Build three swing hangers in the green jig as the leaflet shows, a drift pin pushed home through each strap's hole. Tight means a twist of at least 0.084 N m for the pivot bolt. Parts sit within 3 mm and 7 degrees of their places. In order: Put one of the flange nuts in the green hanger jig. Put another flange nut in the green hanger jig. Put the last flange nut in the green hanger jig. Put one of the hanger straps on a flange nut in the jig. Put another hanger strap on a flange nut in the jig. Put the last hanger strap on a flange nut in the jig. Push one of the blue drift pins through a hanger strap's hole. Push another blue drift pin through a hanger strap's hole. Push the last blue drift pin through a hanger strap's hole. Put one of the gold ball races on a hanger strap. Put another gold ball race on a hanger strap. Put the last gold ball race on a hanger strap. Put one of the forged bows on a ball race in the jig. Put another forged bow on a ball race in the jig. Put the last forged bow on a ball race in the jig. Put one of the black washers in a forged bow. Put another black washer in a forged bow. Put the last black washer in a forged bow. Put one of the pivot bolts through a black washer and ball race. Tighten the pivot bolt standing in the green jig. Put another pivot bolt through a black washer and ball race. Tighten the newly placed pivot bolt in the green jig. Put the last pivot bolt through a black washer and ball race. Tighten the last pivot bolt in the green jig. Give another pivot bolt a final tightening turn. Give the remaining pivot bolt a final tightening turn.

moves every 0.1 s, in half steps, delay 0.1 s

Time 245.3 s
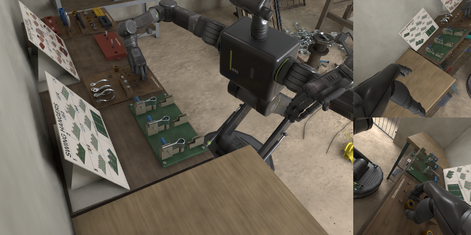C545 R464708531500600500545500410029t515525625i523569626m506569626r490540566l478539559e495665613 L597637398500600500598500521096t515512623i521394624m504394625r487393622l472396602e666651399

Rt500505500i500493500m500494500
Rt500505500i500494500m500494500
Rt500500499m500494499
Rt501505499i500498499m500498499
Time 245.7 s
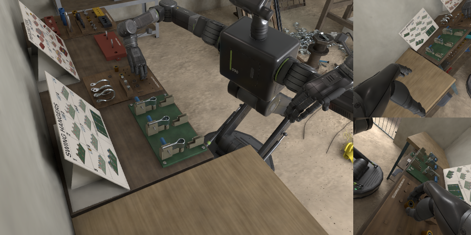C545 R464708531500600500545500410016t515531625i524561626m506562626r490540566l478539559e495665613 L597637398500600500598500521096t515512623i521394624m504394625r487393622l472396602e666651399

Rt501510497i499497498m500498498r500500497l501500498
Rt501512497
Ri499495498m500496498r500500497l501501497
Ri499494499m500495498r500500497l501500497
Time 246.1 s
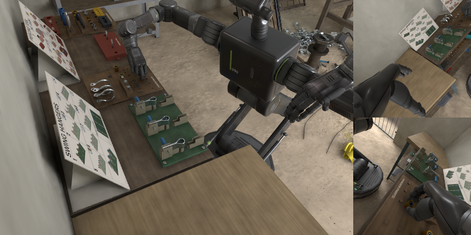C545 R464708531500600500545500410014t515532624i524561625m506562625r490540564l479539558e495665613 L597637398500600500598500521096t515512623i521394624m504394625r487393622l472396602e666651399

Rm500494498r500500497
Rr500500497l500500498
R502496500
R502482500r500501497l500500498
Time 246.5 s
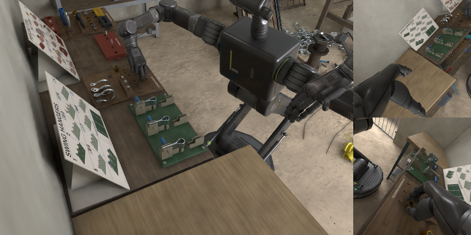C545 R464708531500600500545500410013t515533624i524561626m507561625r490540561l479539555e495665613 L597637398500600500598500521096t515512623i521394624m504394625r487393622l472396602e666651399

R502466498
R505458488r500501498l500501498
R512454471
R523456444t502509498m499495498r500501498l500501499
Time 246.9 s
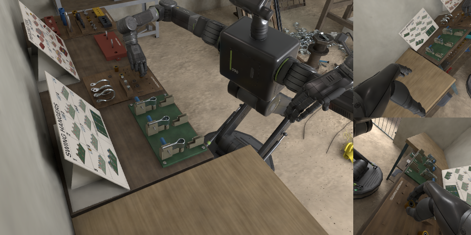C545 R464702530500600500544500410013t515532624i524560626m507561625r490541558l479540553e494664612 L597637398500600500598500521096t515512623i521394624m504394625r487393622l472396602e666651399

R533458423
R540466408
R542472402r499502499l500501499
R543480400e458456437
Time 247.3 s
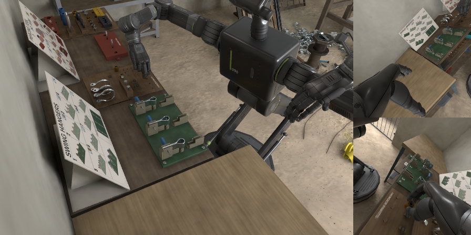C545 R470694516500600500545500410013t515532625i524560626m506561625r490542556l478541552e487658605 L597637398500600500598500521096t515512623i521394624m504394625r487393622l472396602e666651399

R543482400498500500500e460452435
R543486400e462454427
R543488398496500498500e465456423
R541490400
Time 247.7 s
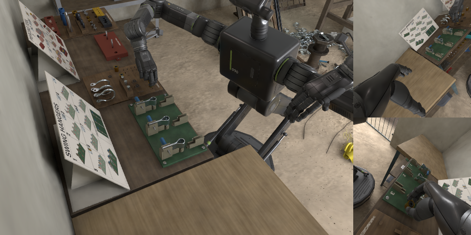C545 R479691495500600500545500411013t515532625i524560626m506561625r490543556l478542551e478649591 L597637398500600500598500521096t515512623i521394624m504394625r487393622l472396602e666651399

R541492400t500509497m500497499
R543494400
R543494398e483466397
R541494400e491464398
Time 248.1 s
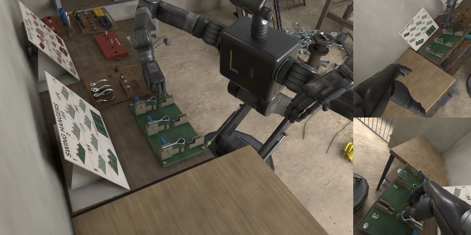C545 R488690474501600499545499411013t515532624i524560626m506561625r490543556l478542551e472641572 L597637398500600500598500521096t515512623i521394624m504394625r487393622l472396602e666651399

R543496400e497470396
R544498402496500500500e503476397
R544498402
R541500400
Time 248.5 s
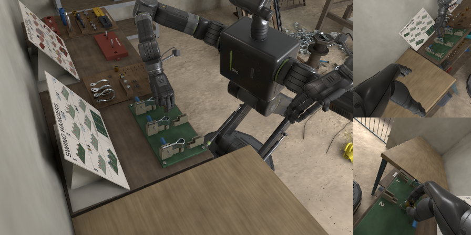C545 R497689453501600499545499411013t514533624i524560626m506561626r490543556l478542551e472635551 L597637397500600500598500521096t515512623i521394624m504394625r487393622l472396602e666651399

R541500400
R540504406e526492403
R537502414
R528502433
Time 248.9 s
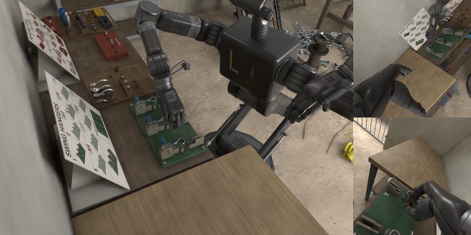C545 R506690433501600499545498411013t514533624i524560626m506561626r490543556l478542551e475633529 L597637397500600500598500521096t515512623i521394624m504394625r487393622l472396602e666651399

R518502454
R508500479
hold
hold
